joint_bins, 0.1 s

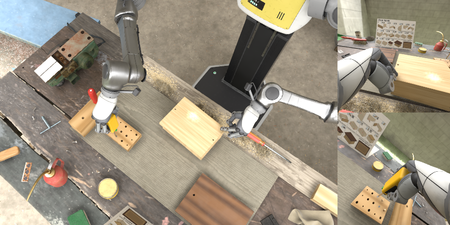R joints 60 46 -62 84 47 -59 51, 796 -228 998, 0 2 -100, 100 9 1, 35, tips 14 25 134, 25 77 135, 7 77 135, -11 47 60. L joints 21 49 -68 128 -18 -68 128, 519 120 932, 35 -53 -77, -89 -44 -10, 0, tips 22 -48 87, 19 -51 134, 6 -47 81, -11 -43 72. Torso joints 815. Base. Camera 999 182 2055, -33 -23 -92, -61 79 2

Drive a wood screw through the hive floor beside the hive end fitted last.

128 128 128 128 128 128 128 51 128 128 128 128 128 128 128 128 128 128 128 128 128 128 128 128 128 128 128 0 128 128 128 128 128 128 128 128 128 128 128 128 128 128 128 128
